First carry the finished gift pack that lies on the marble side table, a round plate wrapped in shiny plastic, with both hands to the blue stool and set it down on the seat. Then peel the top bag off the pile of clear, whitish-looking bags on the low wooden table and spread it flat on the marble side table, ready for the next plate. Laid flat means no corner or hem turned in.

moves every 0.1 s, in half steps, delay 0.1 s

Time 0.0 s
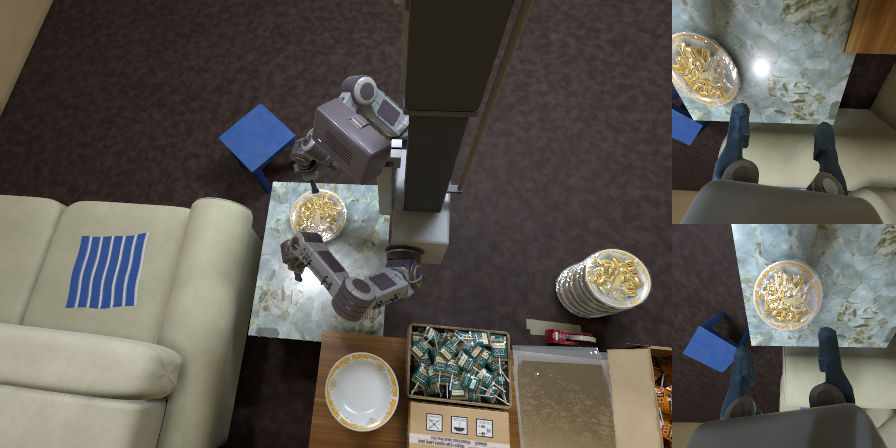C568 R443813411500600500519500402072e486749449 L436820339498600505465504406072e481749299

hold
B496498500
B486493500
B472486500
B459479500
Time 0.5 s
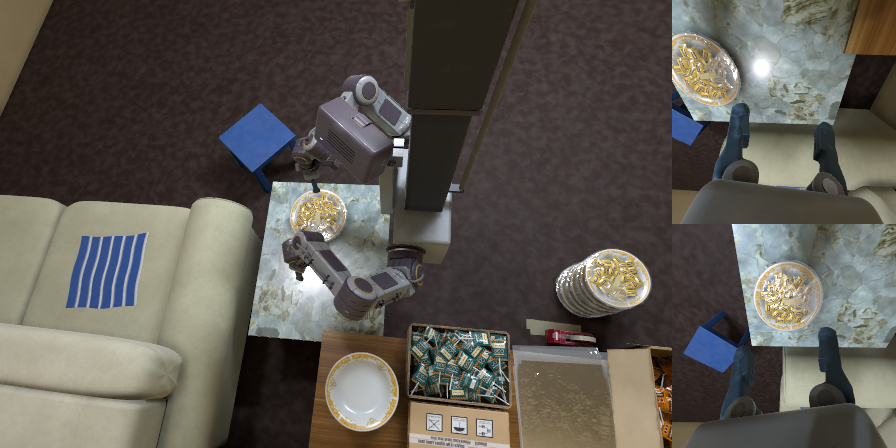C568 R445813412500600499519500402072e489749450 L438819340497600505465504406072e483749299

B450475500
B446473500
B447473500
B452475500
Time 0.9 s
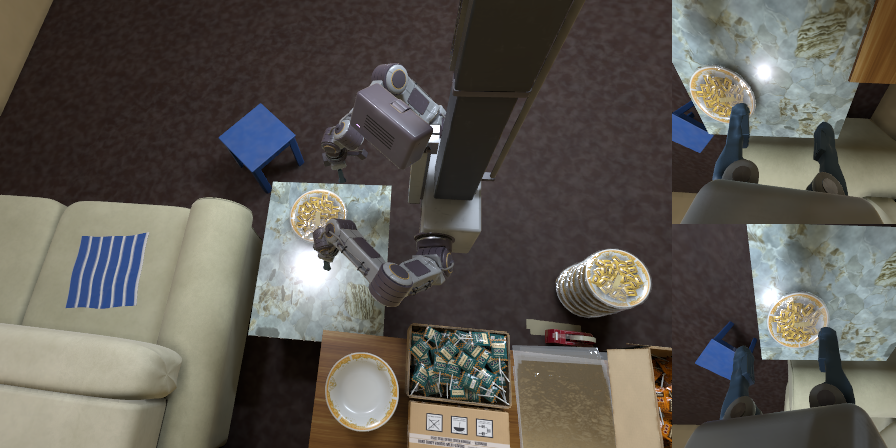C568 R466813420500600500519500402072e509749457 L458820347498600505465504406072e503749307

B461480500
B473486500
B487493500
hold
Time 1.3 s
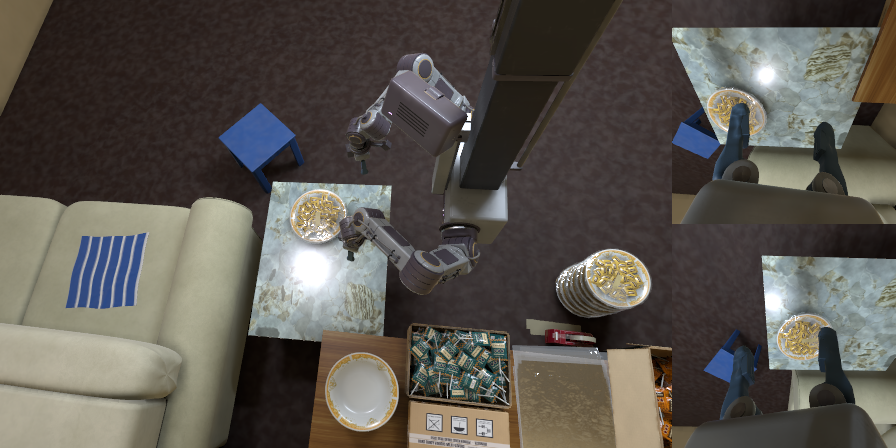C568 R485813427500600500519500402072e527749464 L478820354498600505465504406072e521749313

hold
hold
hold
hold
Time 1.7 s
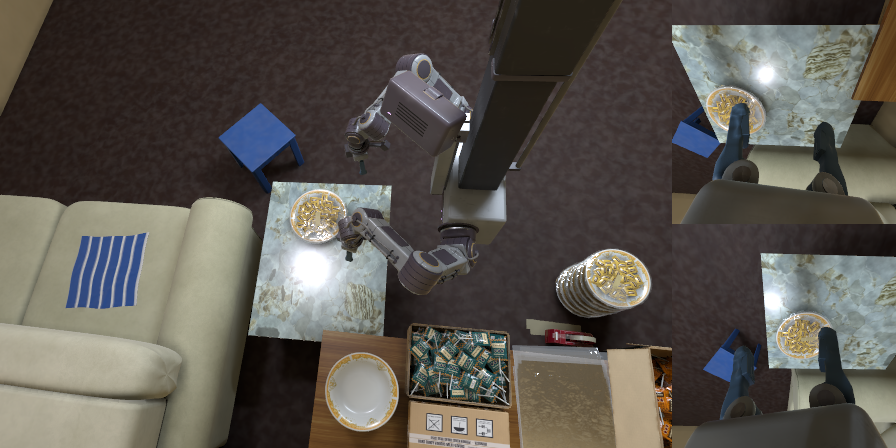C568 R483813426500600500519500402072e527749464 L476820354498600505465504406072e521749314

hold
hold
hold
hold
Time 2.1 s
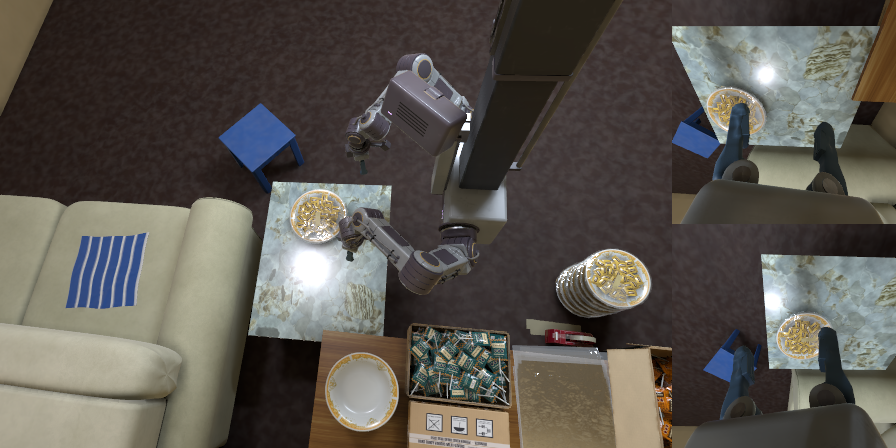C568 R484813426500600500519500402072e527749464 L477820354498600505465504406072e522749314

R491514501497484503464 L495512509503514503464
R479526499494470506500 L486524514507530505500
R470538500491458507500 L480536521510542508500
R468542499488452509500 L477540524512548508500
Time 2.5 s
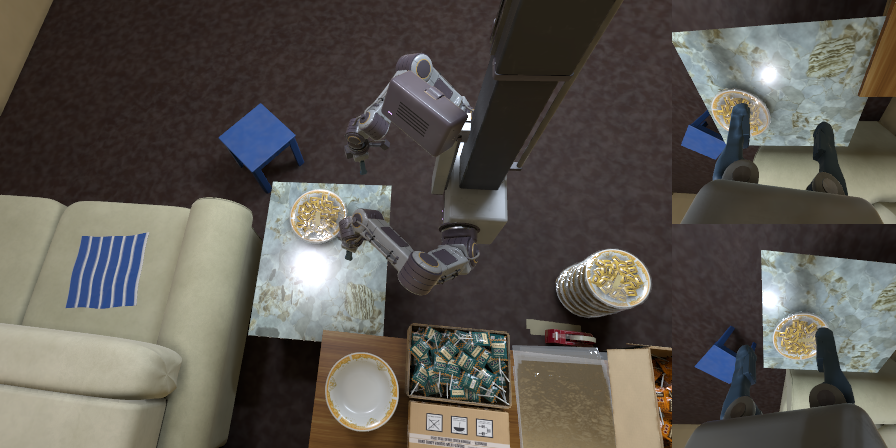C568 R482815427498600498528498404063e527750465 L476822355497600507457505410068e521749314

R468544499488450511500 L479540524514548509500
R468544499488450511500 L479540524514548509500
R468544499490450511500 L479540524513548511500
R470544500489452513500 L479538524512548513500
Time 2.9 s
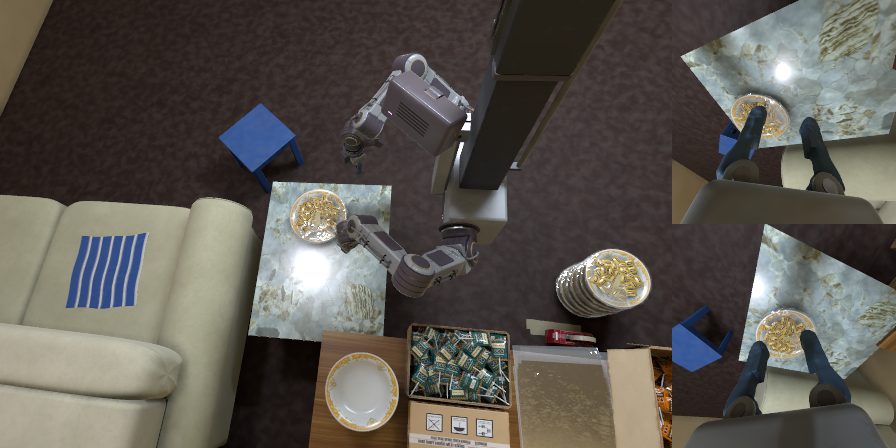C568 R477822426495599491553495415036e524753468 L472828359495599515434508425036e517752313

R471544498488452515500 L481538525512548513500
R473544497488452515500 L480538527514548514500
R475544498488452517500 L482540527514546515500
R475544498488452517500 L482540527516546516500
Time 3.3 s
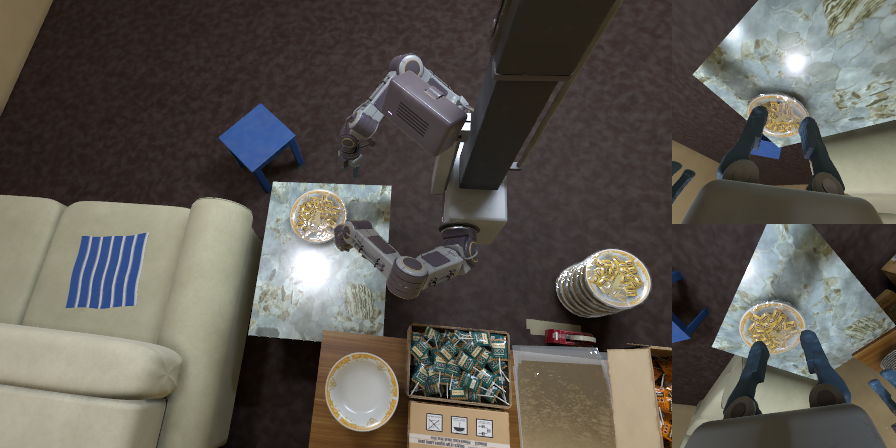C568 R473830426491598483574495432036e522757471 L469835363494597523417508445036e513756313

R478546496487454519500 L484540526515546518500
R478546496487454519500 L484538526514546520500
R480546495488456521500 L486538527514544522500
R480544497488456521500 L486538527515542522500
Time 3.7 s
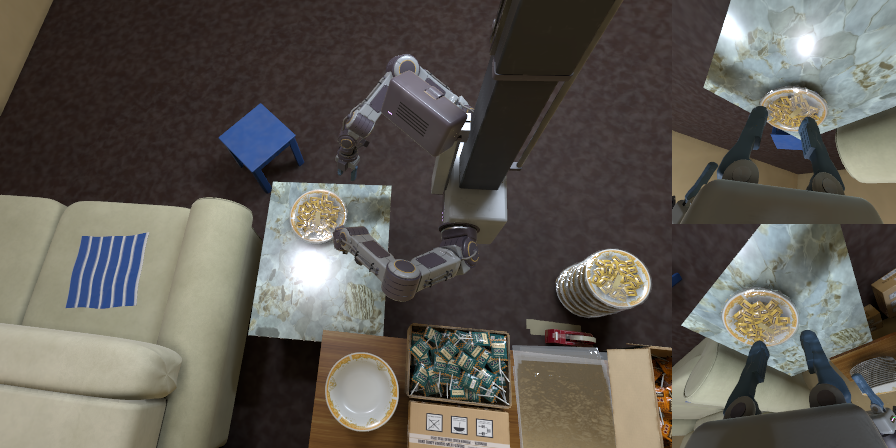C568 R469836426488596475587498451036e520761475 L467840367492595531406504466036e510760312

R482544496488456523500 L487536525515542522500
R484544497489456526500 L487536525515542524500
R486544497488458528500 L488536523514542526500
R488544498489460530500 L489536526515540529500
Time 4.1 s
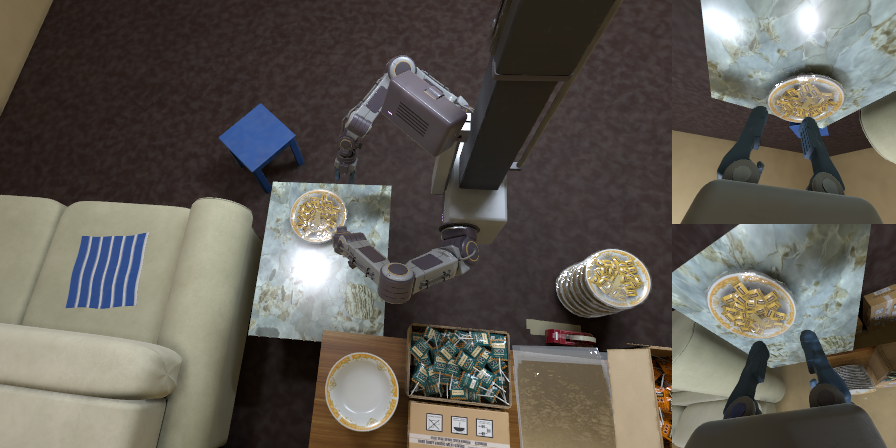C568 R466844425483592464597509477036e518766479 L464847372489590542401492492036e507764311

R488544498489460530500 L489536524515538531500
R488542498489462532500 L489536524515538531500
R489540500490462535500 L491536520514536533500
R493540502490466535500 L489534519513536534500
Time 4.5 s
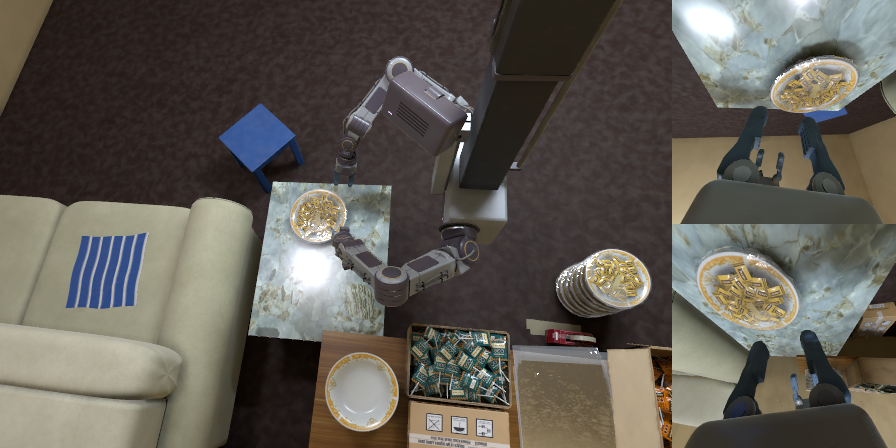C568 R464851425477586455597524497036e517772483 L463853376485584552404476512036e504769310

R494538504491466537500 L491534518513534536500
R496540505493470538500 L490534516512532538500
R495538509494470540500 L491532514509530539500
R496538511495474543500 L492532512509528541500
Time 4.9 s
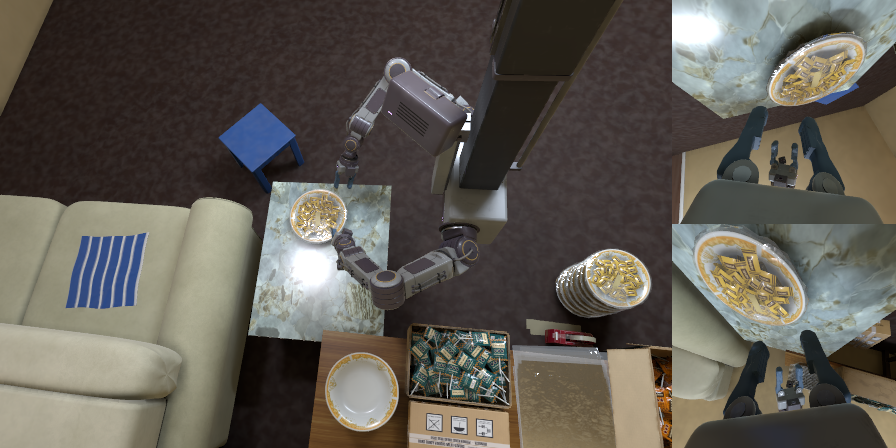C568 R463856425471580447591541512036e517778487 L461858378481578560412459526036e501775309

R497536514497476544500 L490532509508526543500
R500536517499478544500 L492532506506524544500
R503534522503480546500 L493532502505522546500
R504532525505484546500 L494530498502520547500
